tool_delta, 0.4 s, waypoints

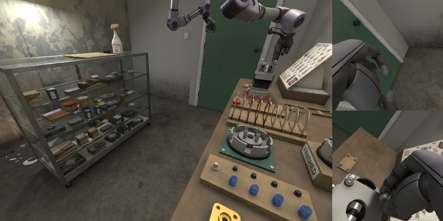R 663 108 892, -1 100 -1, 58 1 82, 6, tips 14 34 124, 21 57 126, 5 54 124, -11 40 59, -27 38 54. L 425 -54 1535, 0 100 0, -94 0 -33, 13, tips 15 -27 109, 23 -66 110, 5 -43 74, -11 -40 66, -27 -37 59. Base. Camera 1143, 0 46 89, 100 -1 0

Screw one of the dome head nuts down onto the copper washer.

R500501500499500603494t503519493i499487495m500492496r500501497l500501497 L500500500500500500501t500500499i500500500m500500500r500500500l500500500
